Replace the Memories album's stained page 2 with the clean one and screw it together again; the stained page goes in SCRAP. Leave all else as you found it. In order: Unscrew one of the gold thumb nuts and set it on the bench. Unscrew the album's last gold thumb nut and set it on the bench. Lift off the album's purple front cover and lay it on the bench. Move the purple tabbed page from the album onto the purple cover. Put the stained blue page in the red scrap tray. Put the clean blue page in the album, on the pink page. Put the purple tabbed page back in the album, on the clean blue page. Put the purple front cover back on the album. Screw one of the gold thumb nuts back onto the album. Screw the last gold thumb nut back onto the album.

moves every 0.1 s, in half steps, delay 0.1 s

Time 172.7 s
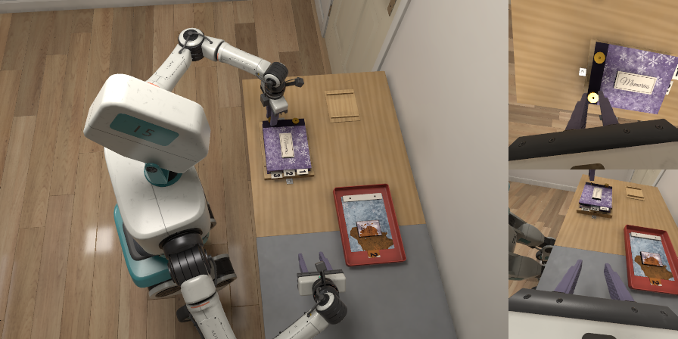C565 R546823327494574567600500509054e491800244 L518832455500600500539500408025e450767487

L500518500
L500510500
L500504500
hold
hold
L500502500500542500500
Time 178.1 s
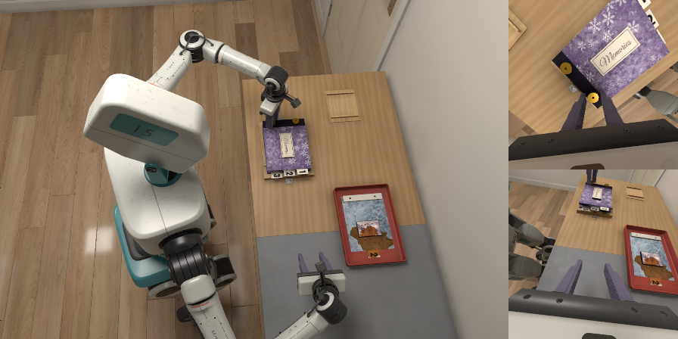C565 R546823327494574567600500509054e491800244 L518835455500600500471500404035e450768487

L500500500500392500500
L500500500500394500500
L500500500502394499500
L500500500502392499500e498498501
L500500500500392500500
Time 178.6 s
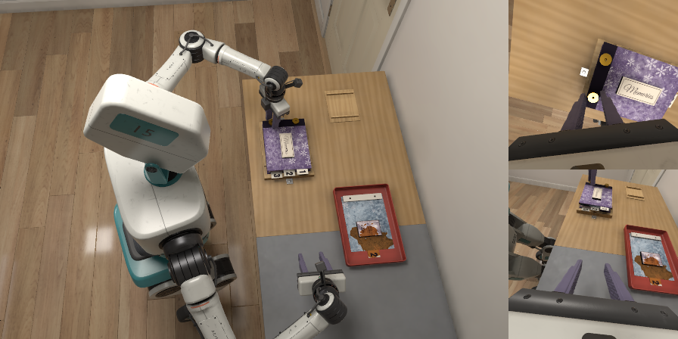C565 R546823327494574567600500509054e491800244 L518835455500600500567500426035e450768487

L500500500500394500500
L500500500500394500500
L502498499500392500500e498498501
L500500500500392500500
L500500500500394500500
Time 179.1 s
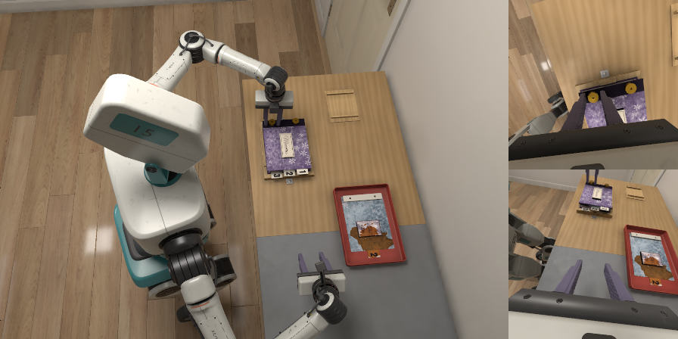C565 R546823327494574567600500509054e491800244 L518835455500600500598500520035e450768487

L500500500500400500500
L500500500500438500500
L500500500500480500500
hold
L500500500500500500465
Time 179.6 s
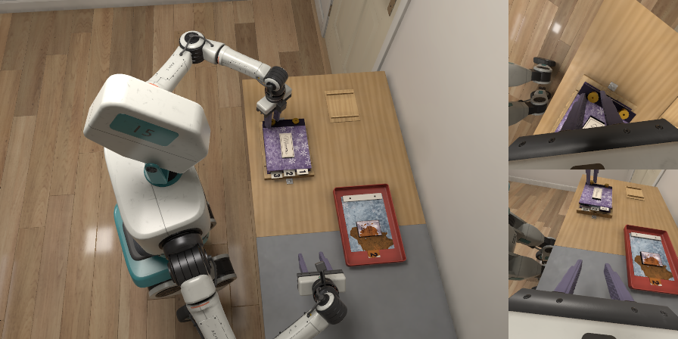C565 R546823327494574567600500509054e491800244 L518835455500600500571500570035e450769487

hold
hold
hold
hold
hold
L500500500500508500500
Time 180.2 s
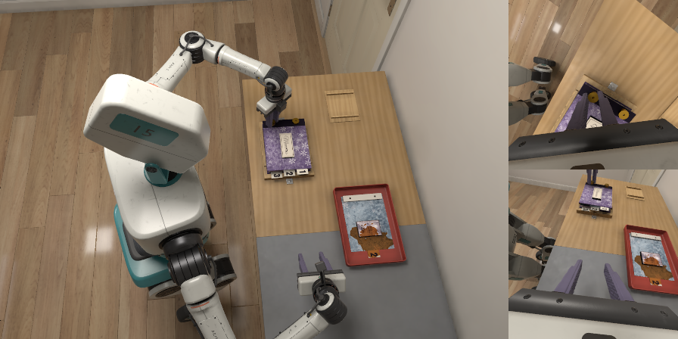C565 R546823327494574567600500509054e491800244 L518835455500600500571500571023e450769487

L500500500500546500500
L500500500500586500500e496494502
L500500500500602500500
L500500500500606500500
L500500500500606500500
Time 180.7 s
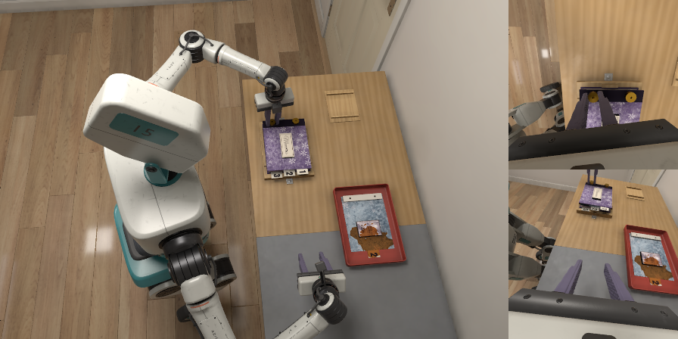C565 R546823327494574567600500509054e491799244 L518835455500600500600500503023e450768487

L500500500500606500500
L500500500500608500500
L500500500500608500500
L500500500500606500500e500494500
Re503506501 L500500500500606500500
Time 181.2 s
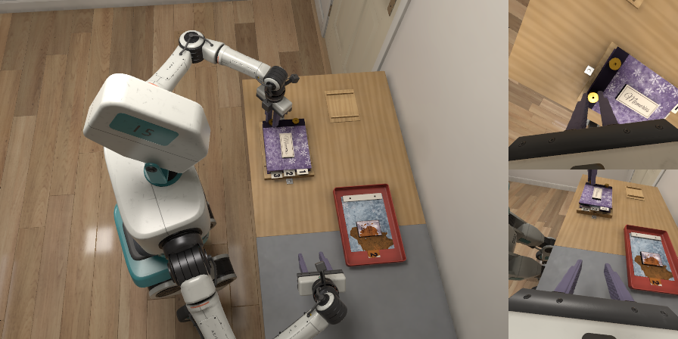C565 R546823327494574567600500509054e491799244 L518835455500600500555500416023e450768487

L500500500500608500500e500496500
L500500500500608500500
L500500500500606500500
L500500500500606500500
L500500500500606500500
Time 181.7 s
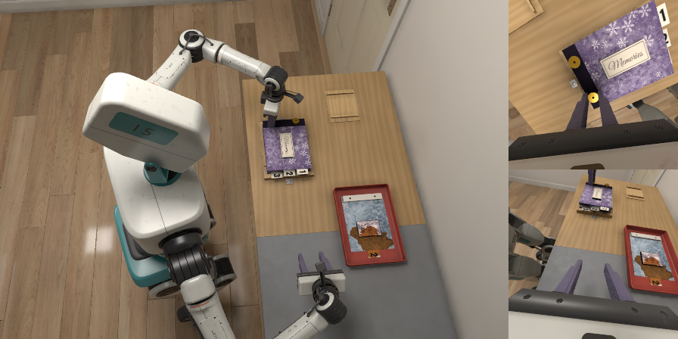C565 R546823327494574567600500509054e491799244 L518835455500600500457500410023e450767487

L500500500502608499500
L500500500502608499500
L500500500500606500500
L500500500500606500500
L500500500500606500500e501492502
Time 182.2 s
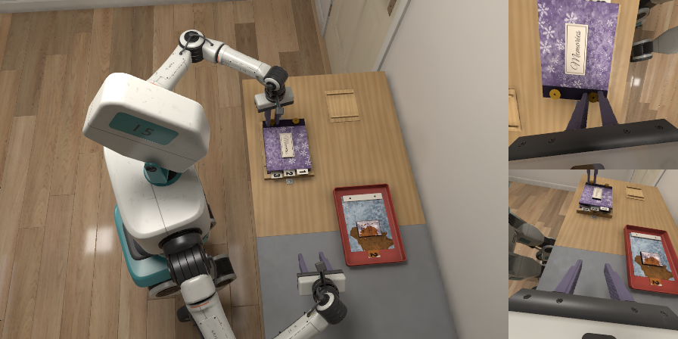C565 R546823327494574567600500509054e491799244 L518835455500600500401500490023e450768487

L500500500500606500500
L500500500500608500500
L500500500500608500500
L500500500500606500500
L500500500500606500500
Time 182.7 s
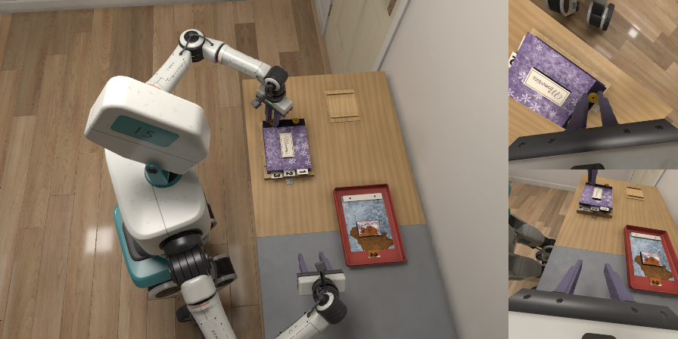C565 R546823327494574567600500509054e491801244 L518835455500600500439500580023e450767487

L500500500500606500500e502492499
L500500500500606500500
L500500500500600500512
L500500500500562500500
L500500500500522500500
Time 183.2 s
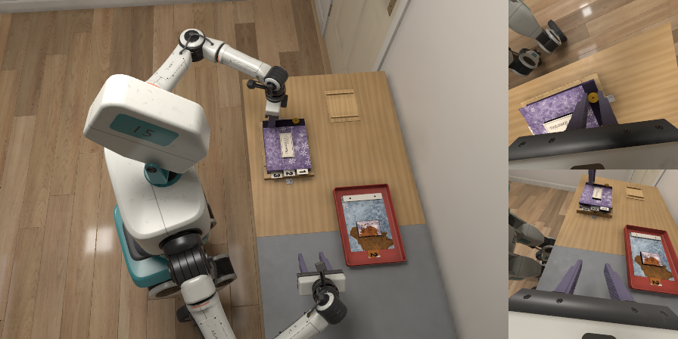C565 R546824327494574567600500509054e491800244 L518835455500600500522500597033e450766487

hold
hold
hold
L500500500500454500500
L500500500500408500500
L500500500500394500500
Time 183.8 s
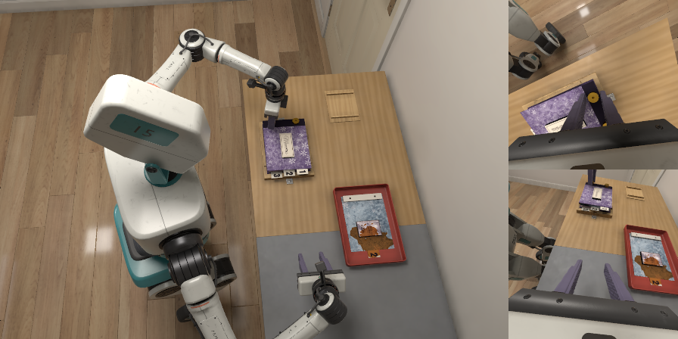C565 R546823327494574567600500509054e491800244 L518835455500600500500500600035e450767487

L500500500500392500500
L500500500500392500500
L500500500500394500500
L500500500500394500500e498496501
L500500500500392500500
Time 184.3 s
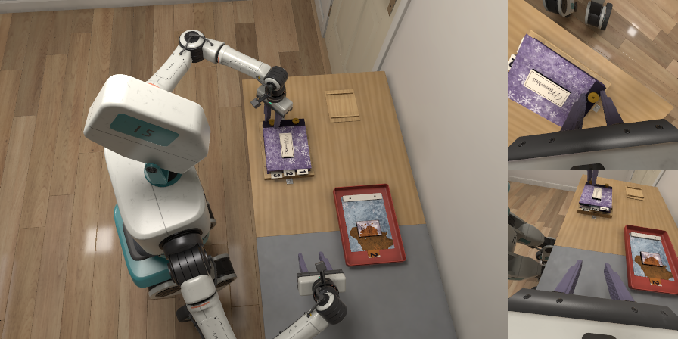C565 R546823327494574567600500509054e491800244 L519835455500600500415500552035e450767487

L500500500500392500500
L500500500500392500500
L500500500500394500500
L500500500500394500500e498496501
L500500500500392500500
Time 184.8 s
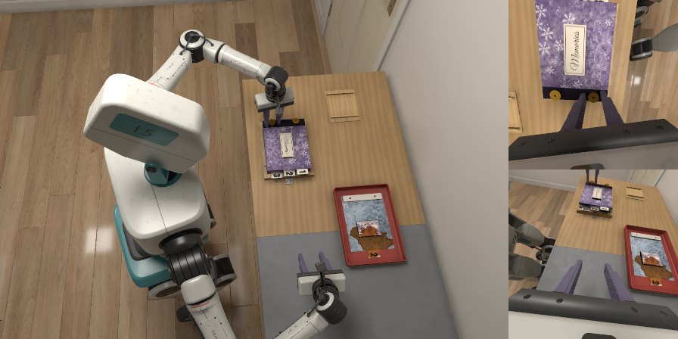C565 R546823327494574567600500509054e491800244 L518835455500600500411500454035e450767487

L500500500500392500500
L500500500500394500500
L500500500500394500500
L500500500502392499500
L500500500502392499500e496498502
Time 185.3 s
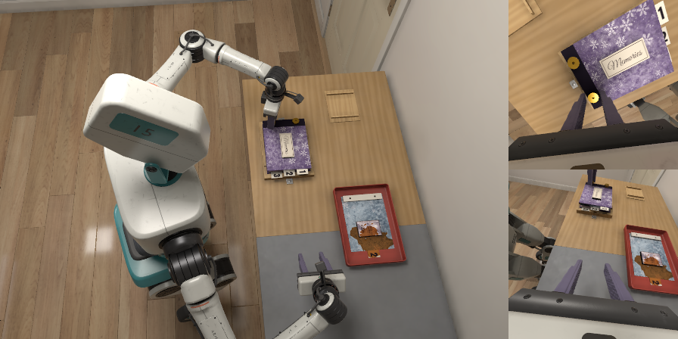C565 R546823327494574567600500509054e491800244 L518835455500600500494500400035e450768487

L500500500499392498500
L500498500500392500500
L500500500500394500500
L500500500500394500500e498498501
L500500500500394500500
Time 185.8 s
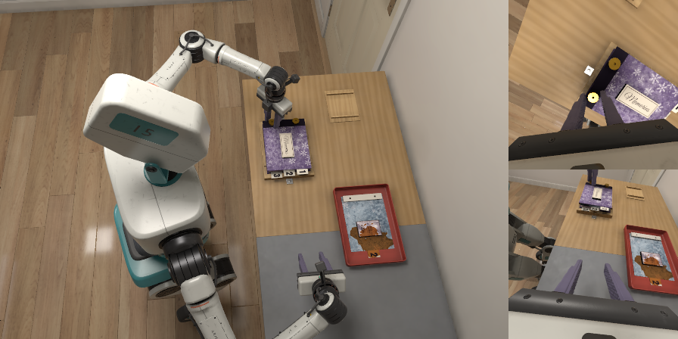C565 R546823327494574567600500509054e491800244 L518835455500600500583500444035e450768487

L500500500500392500500
L500500500500392500500
L500500500500394500500
L500500500500394500500e498498501
L500500500500400500500
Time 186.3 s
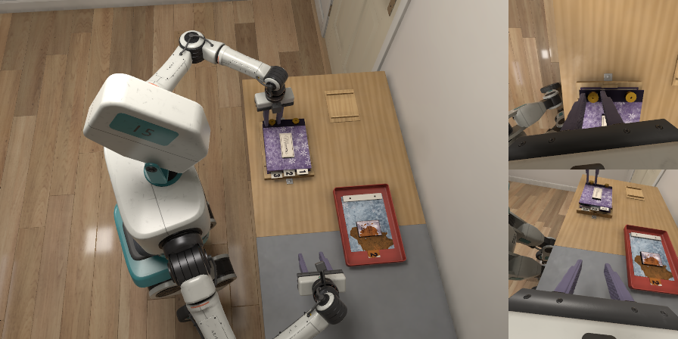C565 R546823327494574567600500509054e491800244 L518835455500600500591500542035e450768487

L500500500500438500500
L500500500500478500500
hold
L500500500500502500465
hold
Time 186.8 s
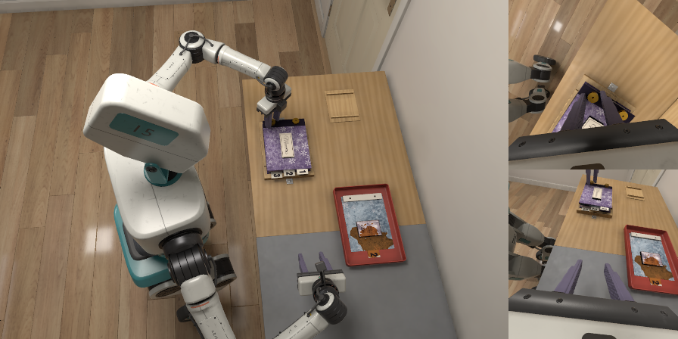C565 R546823327494574567600500509054e491800244 L518835455500600500569500573035e450768487

hold
hold
hold
hold
L500500500500506500500
